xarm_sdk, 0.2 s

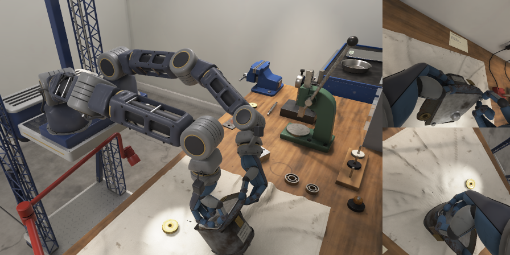R 912 -261 149, 71 1 -71, -70 -10 -70, 6, tips 15 25 90, 16 52 92, 6 36 58, -8 34 52. L 926 -161 155, -6 -96 -28, -74 -14 66, 0, tips 14 -34 104, 18 -45 105, 5 -46 105, -9 -46 102. Camera 1123 -674 704, -48 70 -54, 83 56 -1
right.set_servo_cartesian([911.9, -261.3, 148.6, -135.2, -3.6, -85.5])
right.set_gripper_position(65)
right.move_thumb(14.6, 25.5, 90.3)
right.move_index(15.8, 52.2, 92.1)
right.move_middle(5.6, 36.3, 58.1)
right.move_ring(-8.1, 34.1, 52.1)
left.set_servo_cartesian([926.4, -160.5, 154.9, 112.8, -44.3, -20.0])
left.set_gripper_position(0)
left.move_thumb(13.9, -34.3, 104.3)
left.move_index(17.9, -45.5, 104.6)
left.move_middle(4.7, -45.5, 104.8)
left.move_ring(-9.1, -46.0, 102.1)

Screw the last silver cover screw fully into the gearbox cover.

right.set_servo_cartesian([911.2, -262.9, 148.2, -140.0, -22.2, -65.4])
right.set_gripper_position(71)
right.move_thumb(14.6, 25.9, 90.3)
right.move_index(14.9, 53.4, 92.1)
right.move_middle(5.6, 36.3, 61.0)
right.move_ring(-8.1, 34.1, 53.6)
left.set_servo_cartesian([924.7, -163.4, 148.6, 113.1, -43.8, -20.3])
left.move_thumb(18.5, -73.3, 78.2)
left.move_index(16.1, -26.5, 94.5)
left.move_middle(4.2, -34.4, 98.6)
left.move_ring(-8.8, -41.3, 100.2)
